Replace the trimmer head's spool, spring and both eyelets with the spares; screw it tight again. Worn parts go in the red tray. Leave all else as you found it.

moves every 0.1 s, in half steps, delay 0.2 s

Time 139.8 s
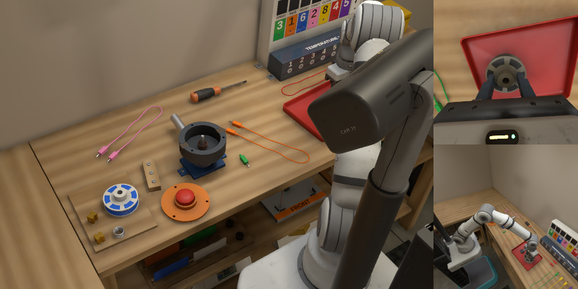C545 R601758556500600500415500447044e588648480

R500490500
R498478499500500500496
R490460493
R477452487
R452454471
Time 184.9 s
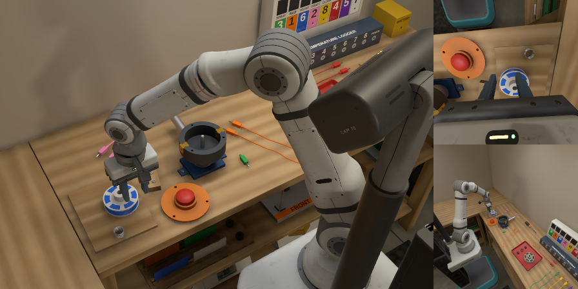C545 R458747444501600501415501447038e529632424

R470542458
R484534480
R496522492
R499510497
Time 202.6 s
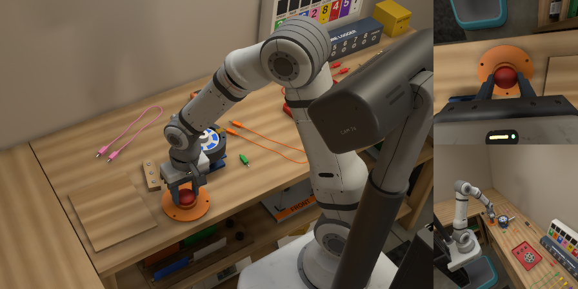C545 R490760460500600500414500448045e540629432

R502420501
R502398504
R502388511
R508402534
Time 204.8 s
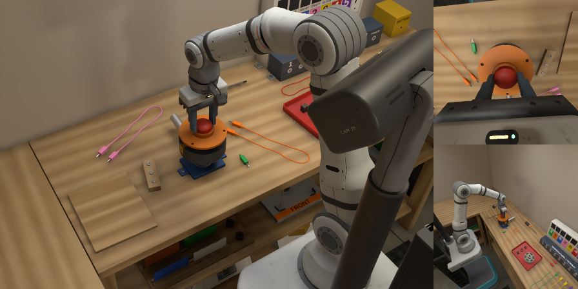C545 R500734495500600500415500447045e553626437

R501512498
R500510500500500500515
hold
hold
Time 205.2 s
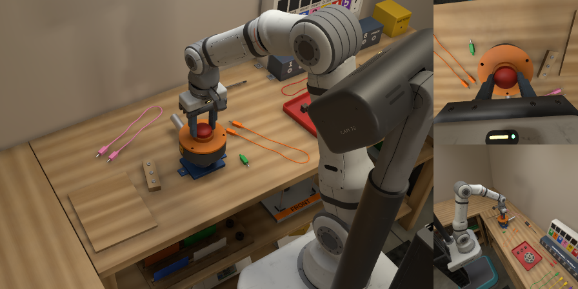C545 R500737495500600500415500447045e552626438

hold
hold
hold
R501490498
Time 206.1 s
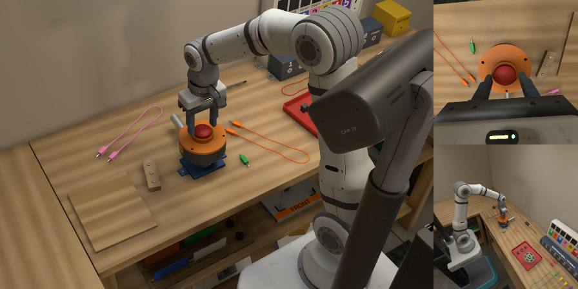C545 R497732494500600500418500443045e552626436

R406536486500442500500
R409556485500440500500
R419574485500438500500
R427582487499440502500
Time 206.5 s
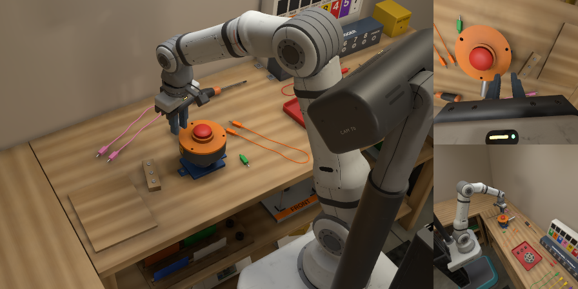C545 R480736492500600500444501417020e539631441

R443578491499452502500
R459568492502464501500
R477548495502478501500
R491526499
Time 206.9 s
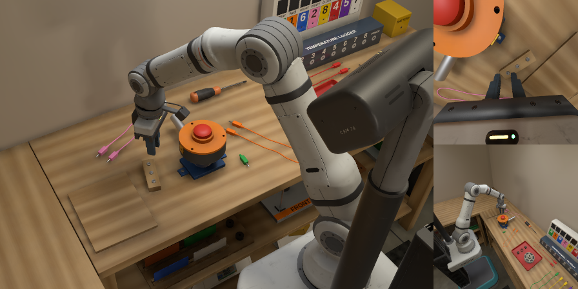C545 R466752489501600500480500402020e526640446

R499508502
R501502498
hold
hold
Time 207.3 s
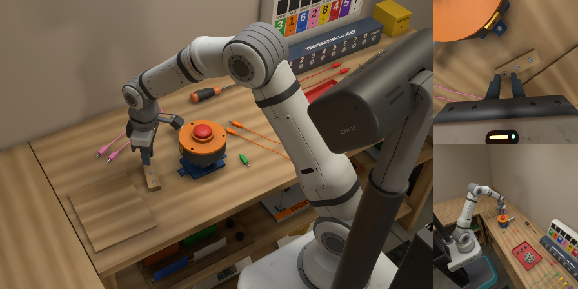C545 R464757489500600500486500401020e524642447

R501506503
R501512506
R500520507
R499524504
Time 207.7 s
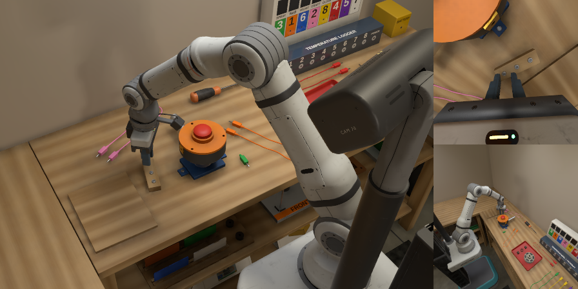C545 R464758489500600500486500401020e524642448

R499520502
R500512500
hold
R500502500500500500480
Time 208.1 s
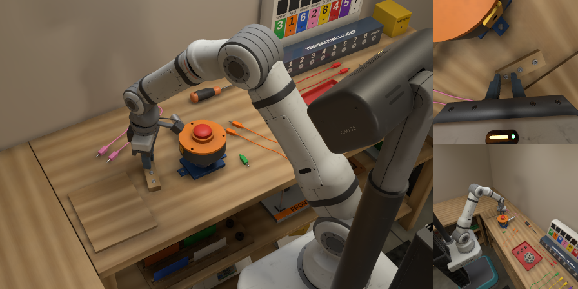C545 R464763490500600500486500401020e522644449

hold
hold
hold
hold
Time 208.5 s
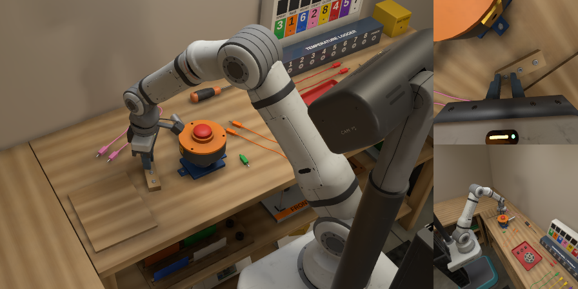C545 R464763490500600500486500401011e522644449

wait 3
R500500500
R500498500
R500492500
R501482498
R501468498
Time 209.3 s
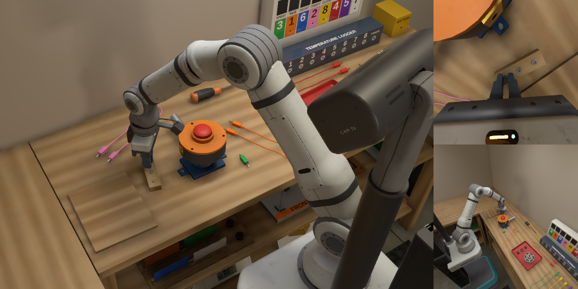C545 R464762490500600500486500401009e522644449

R503456499498502499500
R514440497498514499500
R529426495500528500500
R550416490500548500500
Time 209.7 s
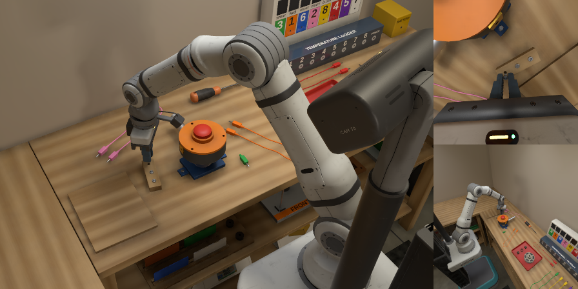C545 R465753490500600500482500402009e526640446

R566416484500564500500
R580428481500572500500
R588446479498572499500
R584474481498564499500
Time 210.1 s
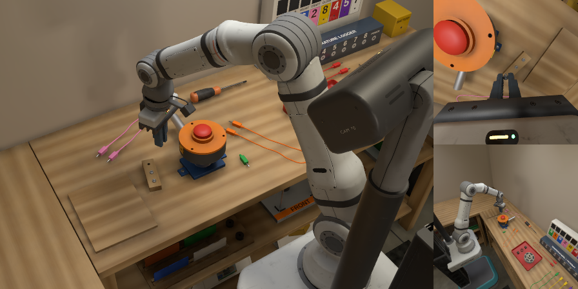C545 R478736487500600500443500418009e541630438

R570498484498552499500
R545510489500532500500
R522510495500514500500
R506508499500504500500
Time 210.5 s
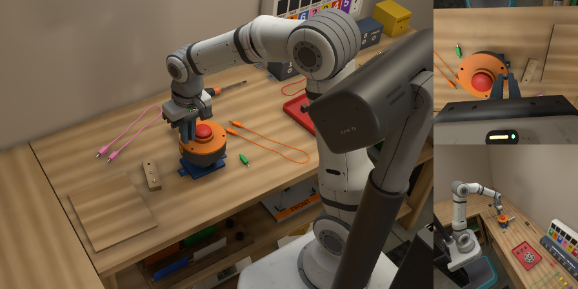C545 R493734483500600500416500445009e552625432

hold
hold
hold
hold
R500504500
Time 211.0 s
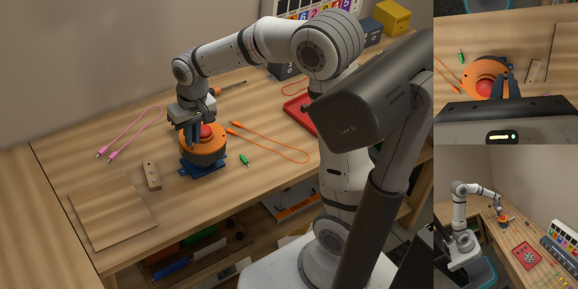C545 R493735483500600500415500447009e552625432

R501508498
R501510498
R500510500
R500508500
R500508500
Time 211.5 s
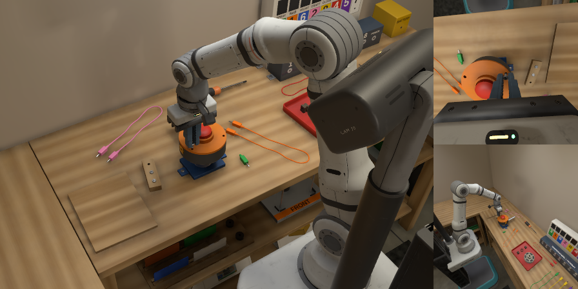C545 R493737483500600500415500447009e551625433

R500508500
R500508500
R500508500
R500506500
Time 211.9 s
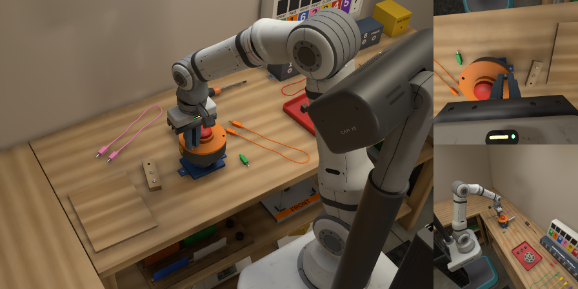C545 R493738483500600500415500447009e550626434

hold
R500500500
hold
hold
hold
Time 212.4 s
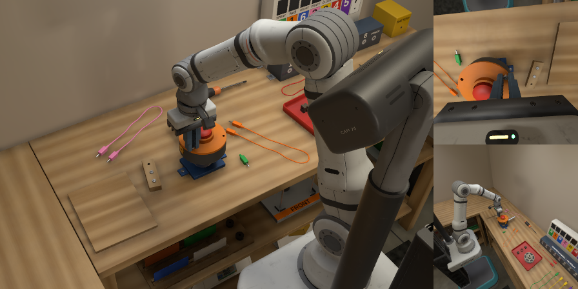C545 R493739483500600500415500447009e550626434

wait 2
R500500500500538500500
R500502500500578500500
R500502500500594500500
R500502500500594500500
R500502500500594500500
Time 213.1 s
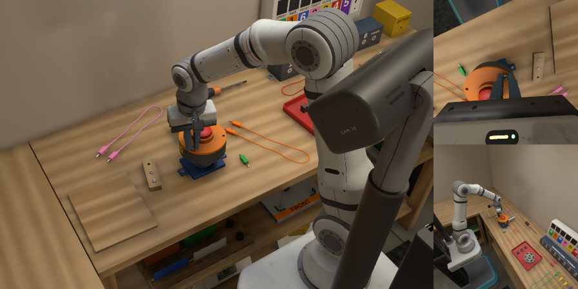C545 R493739483500600500401500489009e550626434

R500502500499590502500
R500502500499558502500
hold
hold
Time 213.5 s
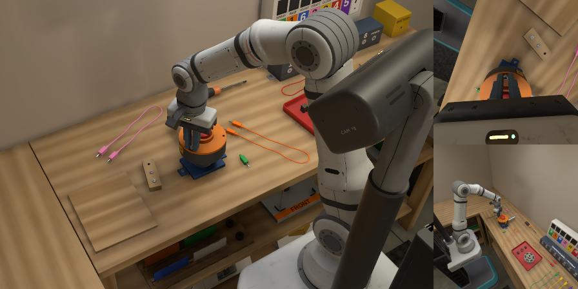C545 R493739483500600500411500546009e550626434

hold
R500498500
R500496500
hold
hold
R500500500500500500500
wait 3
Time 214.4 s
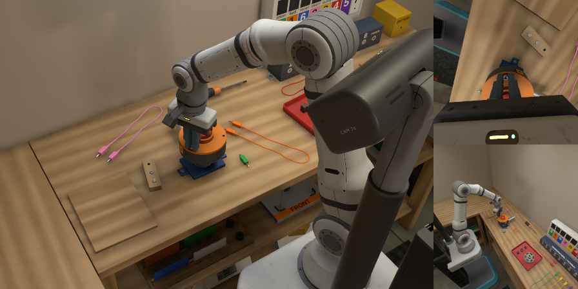C545 R493739483500600500412500547009e550626434

R500500500500500500510
hold
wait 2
R501494498
R500482500
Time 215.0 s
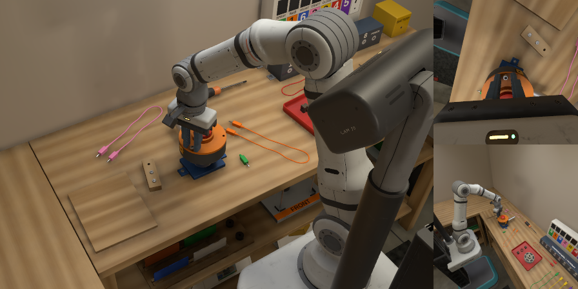C545 R493739483500600500412500547019e550626434

R496472499500492500500
R486468500500476500500
R469476499501454498500
R455496499501428498500
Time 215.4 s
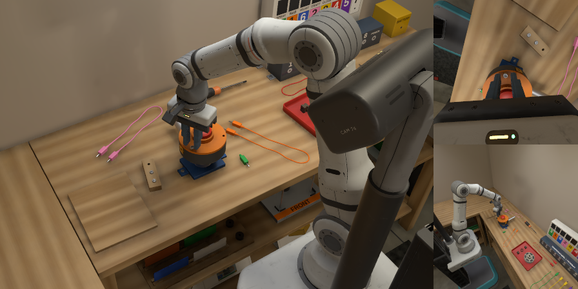C545 R493735483500600500410500543019e551625433

R445514497500410500500
R443528499500400500500
R449538497500396500500
R453546498500396500500
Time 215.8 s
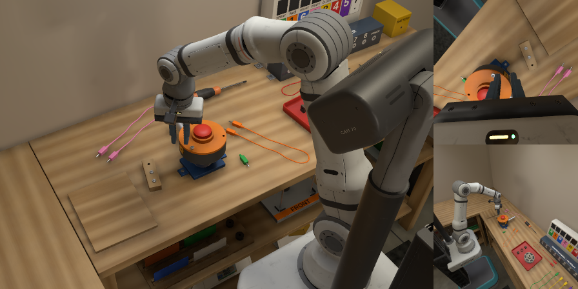C545 R483735483500600500401500489019e544628435

R455550499500396500500
R456552497500396500500
R458552498502404501500
R465550498502420501500
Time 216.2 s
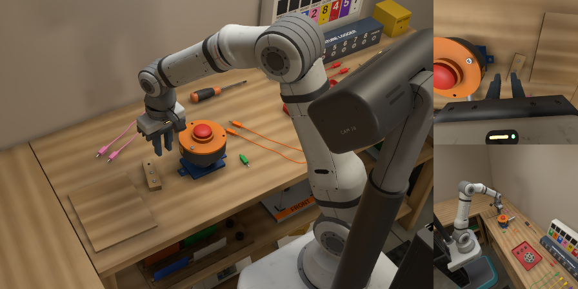C545 R473745482501600500436500423019e534634440

R477544499500442500500
R488534499500468500500
R496520499500488500500
R500508500500496500500
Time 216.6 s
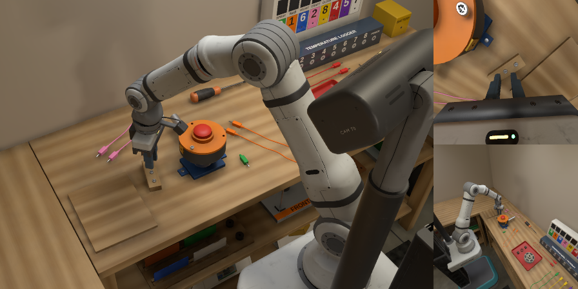C545 R466755482501600500483500401019e527639443

hold
hold
hold
R503506499
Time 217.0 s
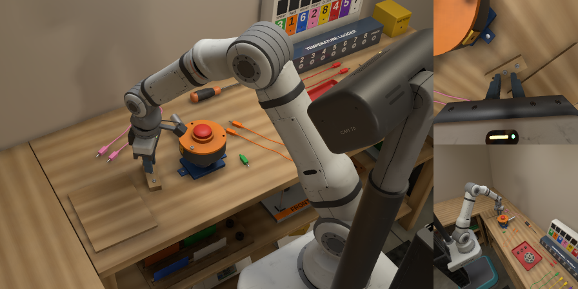C545 R466757482500600500486500401019e526639444

R502512501
R502520501
R502524501
R502522501
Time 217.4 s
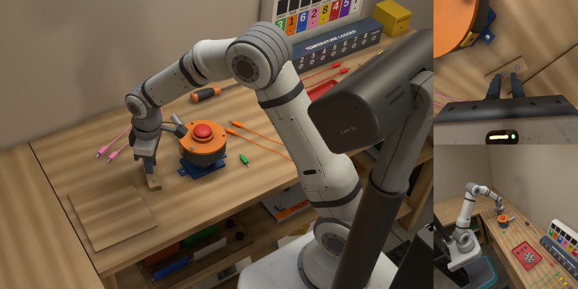C545 R466759482500600500486500401019e525640444

R500512500
R500504500
hold
R500500500502502501480
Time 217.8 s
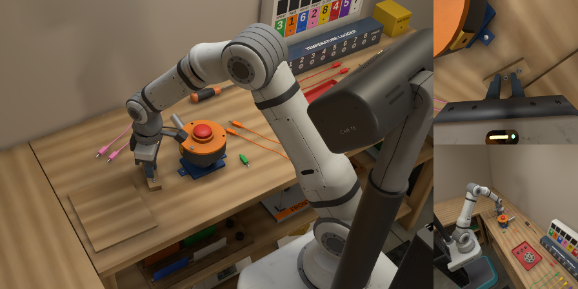C545 R466763482500600500486500401019e524641445

hold
R500500500500500500500
hold
hold
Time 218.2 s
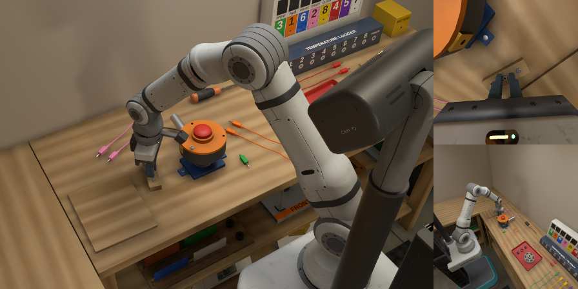C545 R466763482500600500486500401010e524641445

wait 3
R500498500
R500496500
R500488500
R500480500
R502464501
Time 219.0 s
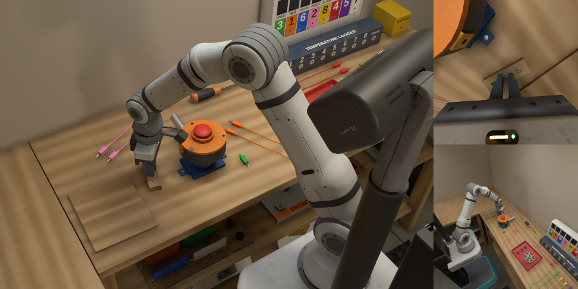C545 R466762482500600500486500401009e524641445

R503450502500504500500
R514432512500516500500
R527418525500532500500
R544412541499550502500
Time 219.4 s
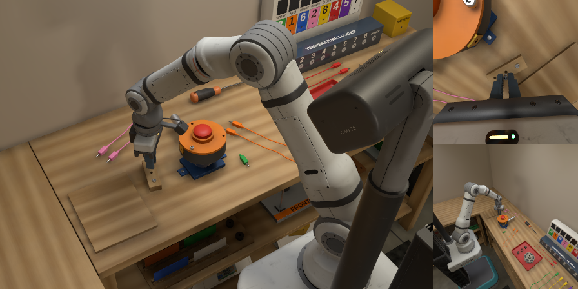C545 R468751483500600501481501402009e529637442

R557416552497562501500
R569436562498568499500
R575458569501570498500
R574484566501562498500
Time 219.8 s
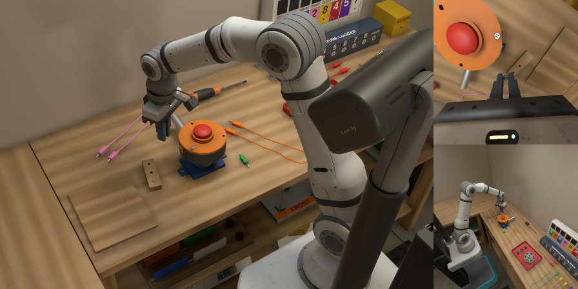C545 R479734494499600500442499418009e541631441

R563502556500550500500
R541514536500532500500
R519514518500516500500
R507508504
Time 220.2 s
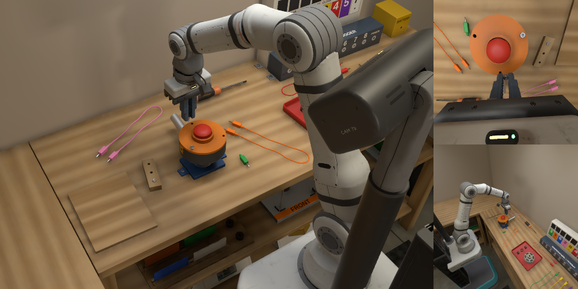C545 R492734506500600500416499445009e546630445

R502502501
hold
hold
R498502499
R497504501
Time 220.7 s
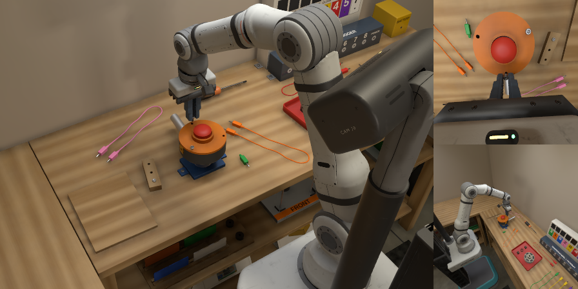C545 R493735506500600500415500447009e546630446

R497508501
R500510500
R501510498
R500508500
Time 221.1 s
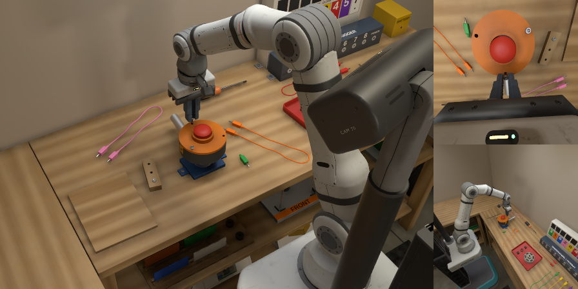C545 R492736506500600500415500447009e545631446

R500508500
R500508500
R500508500
R500508500
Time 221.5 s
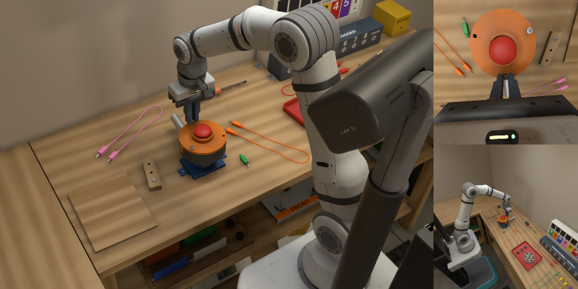C545 R492738506500600500415500447009e545631447

R501506498
hold
R500500500
hold
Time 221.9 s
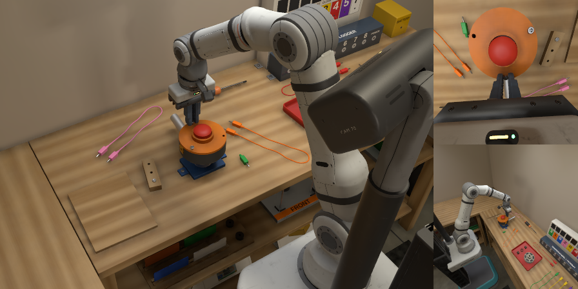C545 R492739507500600500415500447009e545632447

hold
hold
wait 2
R500502500500538500500
R500502500500578500500
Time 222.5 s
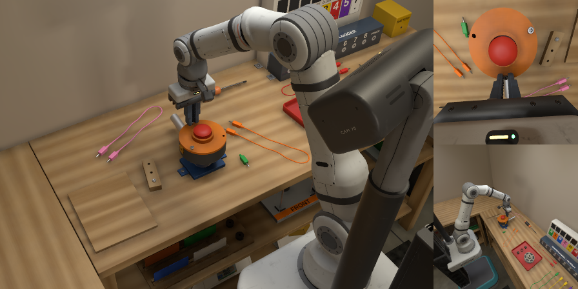C545 R492739507500600500415500447009e545632447

R500502500500594500500
R500502500500596500500
R500502500500596500500
R500502500500590500500
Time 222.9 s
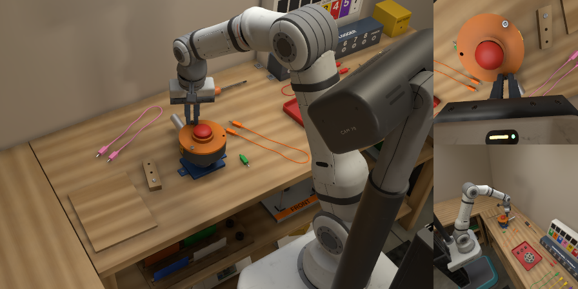C545 R492739507500600500400500506009e545632447

R500502500500556500500
R500502500500522500500
hold
hold
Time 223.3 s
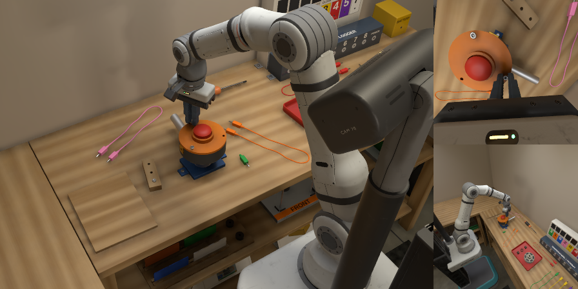C545 R492739507500600500412500547009e544632447

R500498500
R500496500
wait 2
R500500500
hold
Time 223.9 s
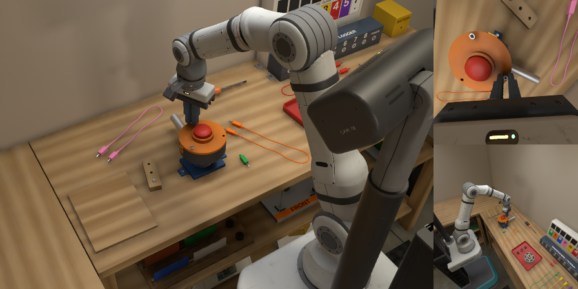C545 R492739507500600500412500547009e544632447

hold
hold
R500500500500500500511
hold
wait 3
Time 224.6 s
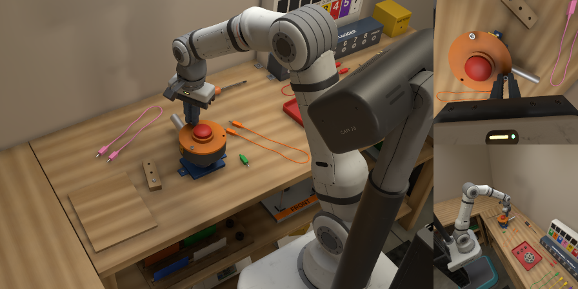C545 R492739507500600500412500547016e544632447

hold
R501494498
R501482498
R496472495500492500500
R487468484500476500500
